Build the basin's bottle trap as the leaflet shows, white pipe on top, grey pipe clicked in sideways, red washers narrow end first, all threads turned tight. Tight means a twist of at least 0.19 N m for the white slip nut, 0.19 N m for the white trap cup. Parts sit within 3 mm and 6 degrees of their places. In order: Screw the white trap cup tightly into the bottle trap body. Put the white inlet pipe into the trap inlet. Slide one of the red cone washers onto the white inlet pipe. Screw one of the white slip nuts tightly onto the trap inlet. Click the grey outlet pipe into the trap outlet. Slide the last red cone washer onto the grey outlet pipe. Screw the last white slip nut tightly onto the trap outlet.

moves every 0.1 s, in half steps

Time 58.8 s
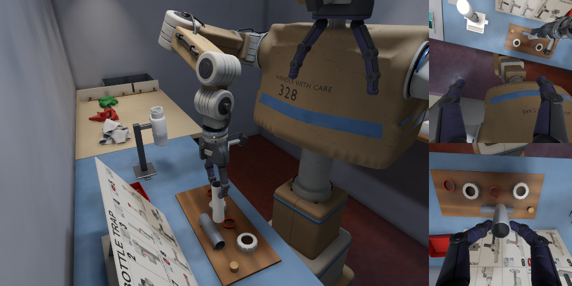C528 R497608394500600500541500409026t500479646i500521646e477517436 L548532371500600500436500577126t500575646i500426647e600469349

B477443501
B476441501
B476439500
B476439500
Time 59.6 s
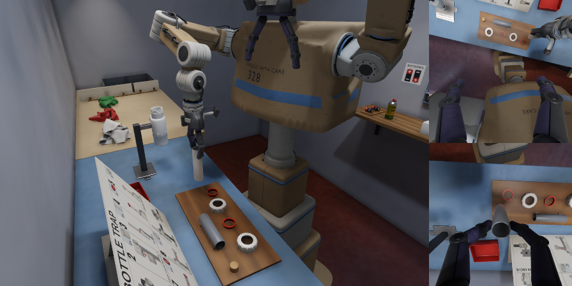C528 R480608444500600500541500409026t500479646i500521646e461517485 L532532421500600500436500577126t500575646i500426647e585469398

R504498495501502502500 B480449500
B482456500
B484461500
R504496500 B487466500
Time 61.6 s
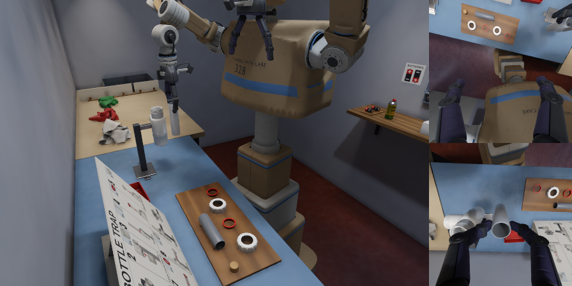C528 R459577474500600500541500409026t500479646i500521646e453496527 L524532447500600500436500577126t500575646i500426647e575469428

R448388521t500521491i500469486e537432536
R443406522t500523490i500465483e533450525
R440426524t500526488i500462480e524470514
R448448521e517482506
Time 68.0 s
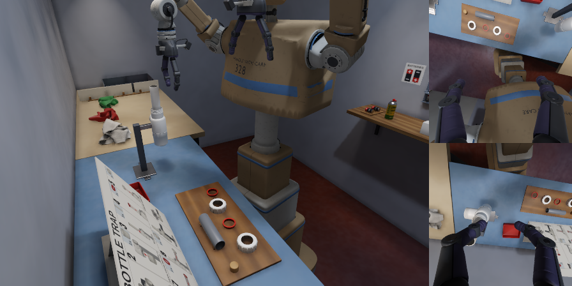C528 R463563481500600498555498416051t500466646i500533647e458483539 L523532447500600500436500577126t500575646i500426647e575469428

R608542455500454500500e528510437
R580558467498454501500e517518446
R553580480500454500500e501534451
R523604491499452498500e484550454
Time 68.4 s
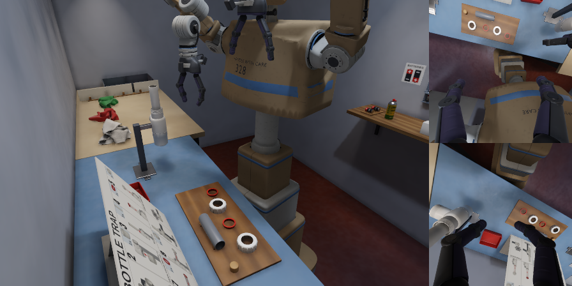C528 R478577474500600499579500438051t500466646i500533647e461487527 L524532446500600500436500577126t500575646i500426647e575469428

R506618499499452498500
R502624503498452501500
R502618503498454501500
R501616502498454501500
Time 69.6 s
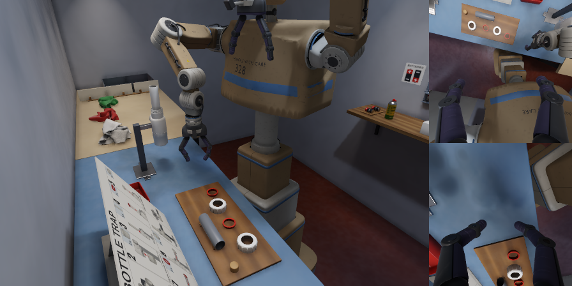C528 R478633474501600500600500508051t500466646i500533647e457524507 L524532447500600500436500577126t500575646i500426647e575469428

hold
hold
hold
R499496503
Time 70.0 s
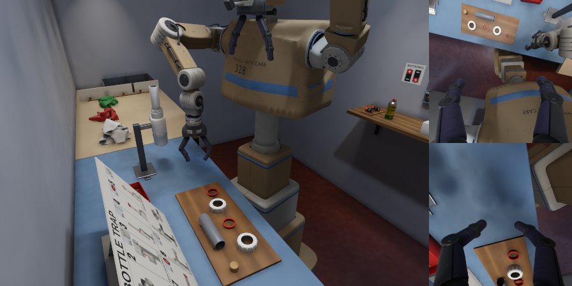C528 R478633474500600500600500508051t500466646i500533647e457524507 L524532447500600500436500577126t500575646i500426647e575469427

hold
R499498503
hold
hold
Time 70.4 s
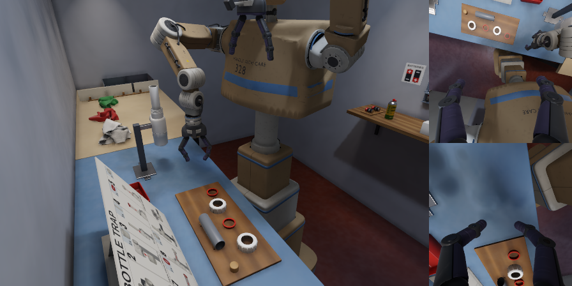C528 R478633474500600500600500507051t500466646i500533647e456524507 L524532447500600500436500577126t500575646i500426647e575469427

hold
B501504500
B504515500
B509530500
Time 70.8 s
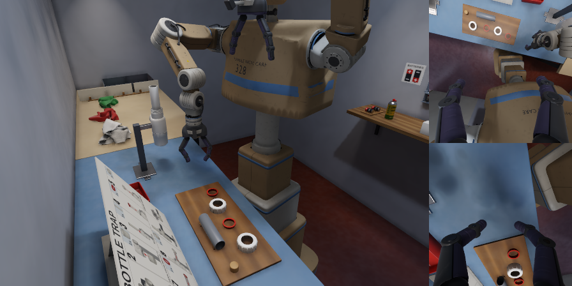C528 R479633472501600499600499507051t500466646i500533647e457524505 L524532445500600500436501577126t500575646i500426647e576469425

B513543499
B516552499
B517556499
B515552500
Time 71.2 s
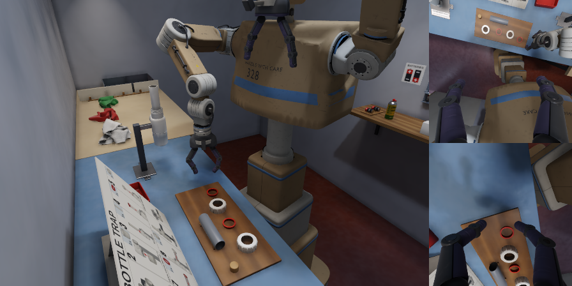C528 R488633449500600500600500507051t500466646i500533647e466524486 L534532421500600501436499577126t500575646i500426647e584469406

B513544500
B509531500
B505516500
hold
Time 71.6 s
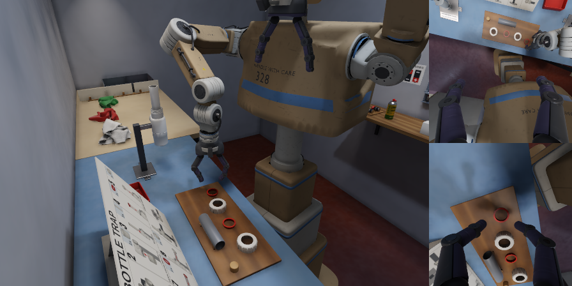C528 R492633439500600500600500507051t500466646i500533647e470524474 L538532412500600500436500577126t500575646i500426647e589469394

hold
hold
hold
hold
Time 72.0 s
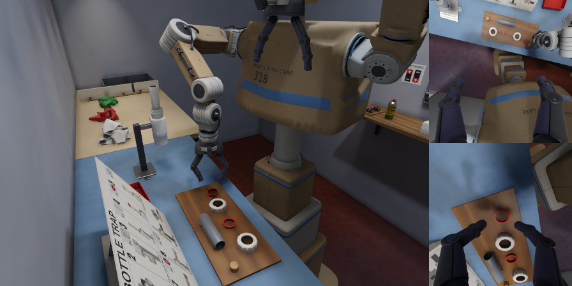C528 R492633440500600500600500507051t500466646i500533647e471524473 L538532413500600500436500577126t500575646i500426647e589469393

hold
hold
hold
hold
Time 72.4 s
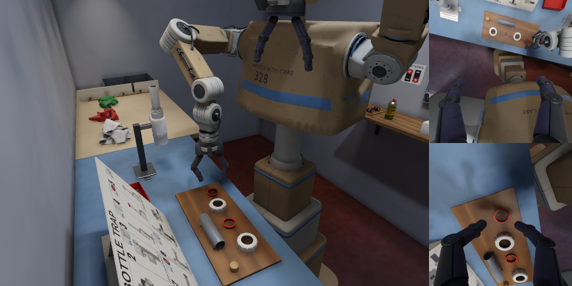C528 R492633440500600500600500507051t500466646i500533647e471524473 L538532413500600500436500577126t500575646i500426647e589469393

hold
hold
hold
hold
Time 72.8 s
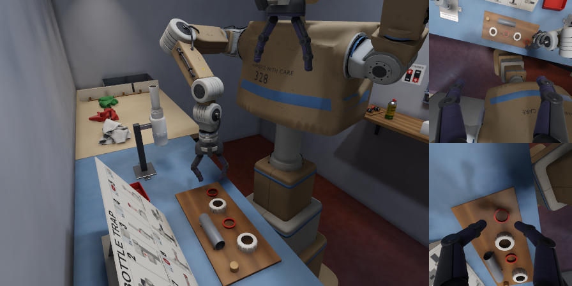C528 R492633440500600500600500507051t500466646i500533647e471524474 L538532412500600500436500577126t500575646i500426647e589469393

hold
hold
hold
R502508499
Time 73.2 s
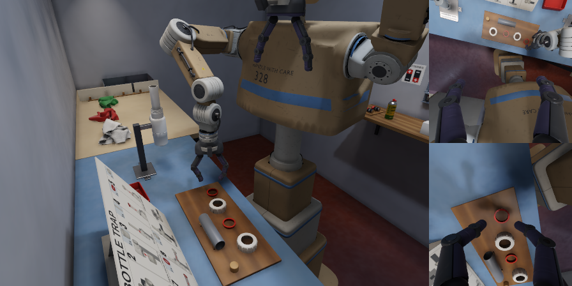C528 R492633440500600500600500507051t500466646i500533647e471524474 L538532412500600500436500577126t500575646i500426647e589469393

R505522497e500528496
R507538496e499548494
R506546494501498502500e499562491
R505546497e501562497
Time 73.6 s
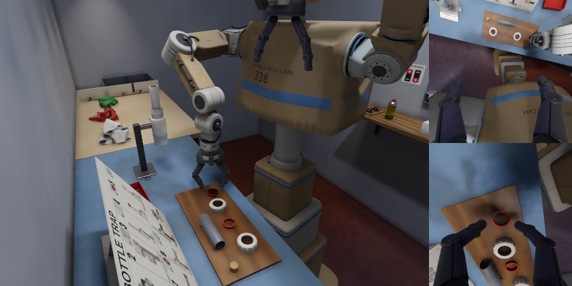C528 R493640439500600500600500508051t500466646i500533647e471532472 L538532412500600500436500577126t500575646i500426647e589469393

R503538501
R501524502
R501512502t500506500i500494500
R501504502t500512500i500488500
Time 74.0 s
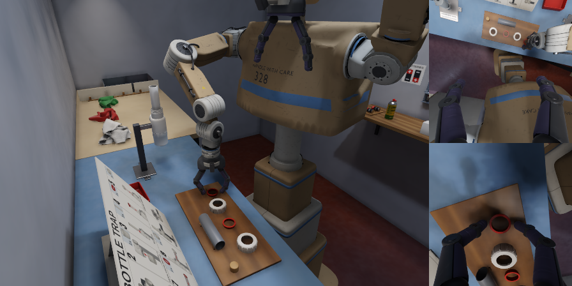C528 R493646439500600500600500508046t500470646i500532647e471539472 L538532413500600500436500577126t500575646i500426647e590469393

Rt500511500i500488500
R498504501t500502499i500495499
R497504502t500503499i500491498
Rt500507497i500486496
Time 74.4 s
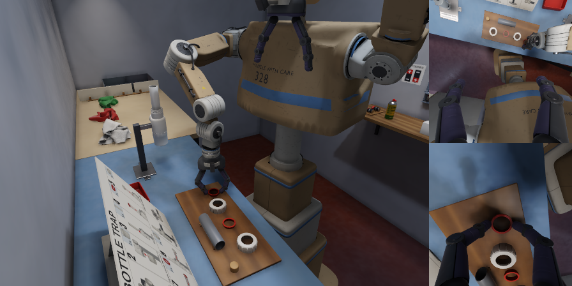C528 R493646439501600500600499508037t500475645i500529646e471539472 L538532412500600500436500577126t500575646i500426647e589469393

Rt500507498i500485497
hold
hold
R499494503
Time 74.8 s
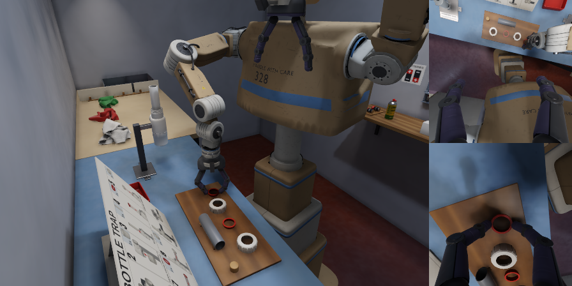C528 R493646438500600500600500508036t500476645i500528646e471539472 L538532412500600500436500577126t500575646i500426647e589469393

R499486503
R499470503
R501454502
R502438503
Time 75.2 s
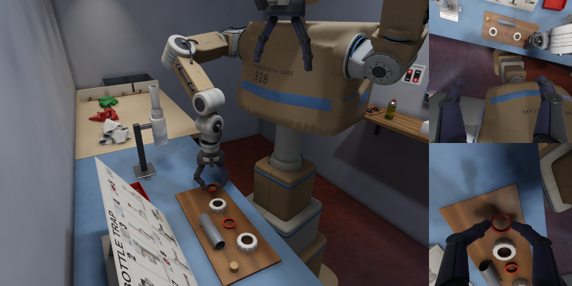C528 R493640439500600500600500508035t500475645i500526646e470535473 L538532412500600500436500577126t500575646i500426647e589469393

R502432503
R501440502
R501458502
R501478502
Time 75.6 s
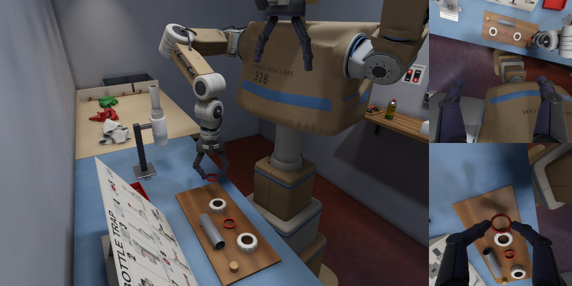C528 R493630439500600500600500508035t500475645i500526646e469527475 L538532412500600500436500577126t500575646i500426647e589469393

hold
hold
hold
hold
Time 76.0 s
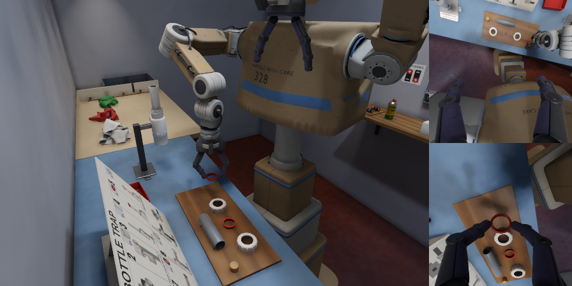C528 R493629439500600500600500508035t500475645i500526646e469526475 L538532412500600500436500577126t500575646i500426647e589469393

hold
hold
R503498501
hold
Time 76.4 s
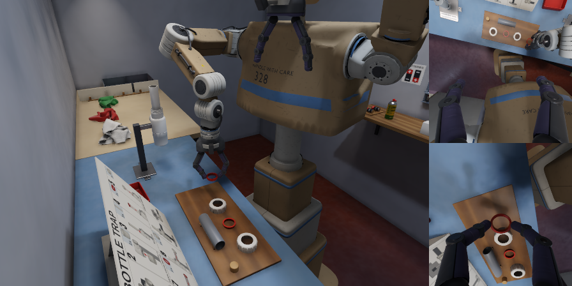C528 R493629438500600500600500508035t500475645i500526646e469527475 L538532412500600500436500577126t500575646i500426647e589469393

hold
hold
B499497500
B496488500
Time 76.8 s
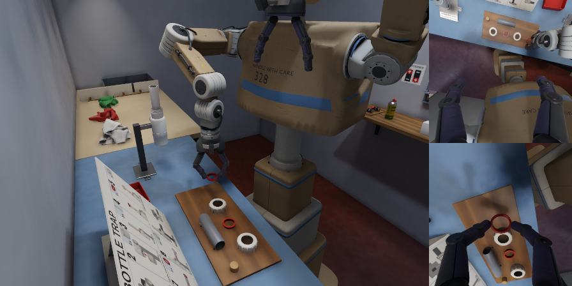C528 R493629439500600500600500508035t500475645i500526646e469527475 L538532413500600500436500577126t500575646i500426647e589469394

B492475500
B488464500
B485455500
B483449500
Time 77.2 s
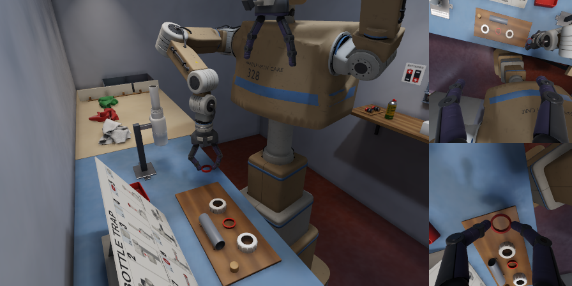C528 R487629455500600500600500508035t500475645i500526646e464526488 L532532429500600500437500577126t500575646i500426647e584469407

B483448500
B484452500
B486458500
B490470500
